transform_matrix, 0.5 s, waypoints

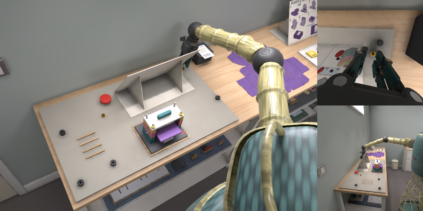R 853 -702 66, 5 10 -99, -40 -91 -11, 25. Base. Camera 130 248 1097, 43 -46 -78, -65 -76 10
matrix: 0.913 -0.405 0.048 0.853 -0.407 -0.907 0.103 -0.702 0.002 -0.114 -0.993 0.066; gripper: 0.025
base: 0.000 0.000 0.000

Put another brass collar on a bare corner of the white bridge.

matrix: 0.918 -0.392 0.053 0.853 -0.396 -0.912 0.107 -0.707 0.006 -0.119 -0.993 0.060
